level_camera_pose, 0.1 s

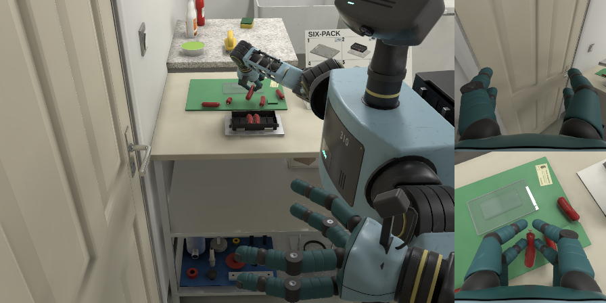R 93 739 1532, 22 80 55, 93 1 -37, 6, tips 19 -11 131, 19 11 131, -19 12 131, -19 -12 132. L 52 344 341, -85 7 52, 52 5 85, 112, tips 19 66 131, 19 -66 131, -19 -66 131, -19 66 131. Base. Camera 817, -1 57 82, 100 1 0
R523685633522580555593501463006t500500500i500500500m500500500r500500500 L513586335415507552552505585112t500500500i500500500m500500500r500500500 B500500500

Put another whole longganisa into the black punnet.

R531677627519578559595500468007m500496499r500504498
